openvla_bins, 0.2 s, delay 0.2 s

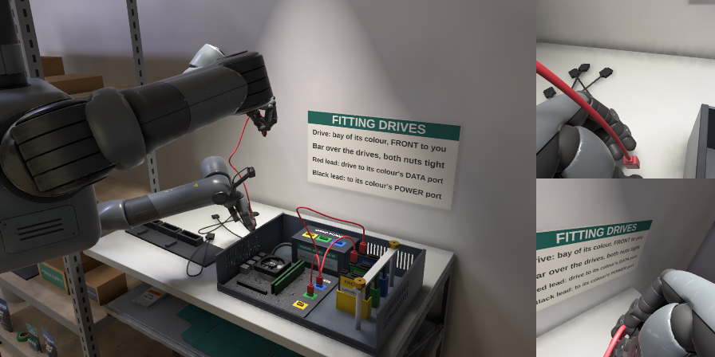R -13 -140 1160, 11 74 66, 99 -1 -14, 0, tips 14 40 122, 24 55 126, 6 46 121, -13 42 57. L -51 137 1286, 43 89 15, 8 13 -99, 26, tips 17 -25 123, 25 -68 125, 6 -68 124, -13 -40 67. Base. Camera 636, -3 -94 -34

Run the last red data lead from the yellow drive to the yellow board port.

128 128 128 128 128 128 0 128 128 128 128 128 128 128 128 128 128 128 128 127 129 130 127 117 121 47 128 126 128 128 130 128 128 131 128 128 128 128 128 128 128
